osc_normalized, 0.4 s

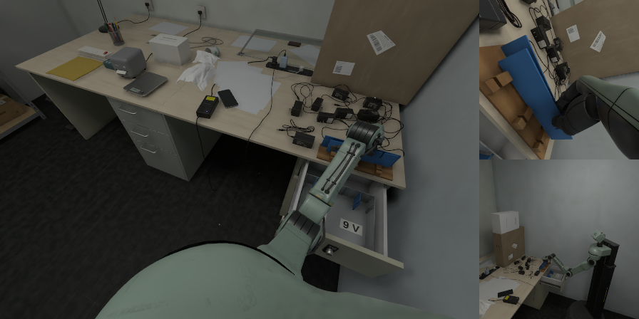R 434 -678 256, -28 -51 -81, 79 -60 11, 0, tips 19 46 148, 30 63 150, 8 64 148, -13 48 74. Base. Head -18 52. Camera 102 -24 858, 59 -19 -79, -31 -95 0

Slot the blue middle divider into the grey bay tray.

[-0.112, 0.096, 0.171, 0.016, 0.010, 0.027, 1.00, -0.002, -0.027, 0.013, 0.002, 0.012, -0.001, 0.006, 0.011, 0.008, 0.000, 0.012, -0.024, 0.000, 0.000, 0.000, 0.000, 0.000]
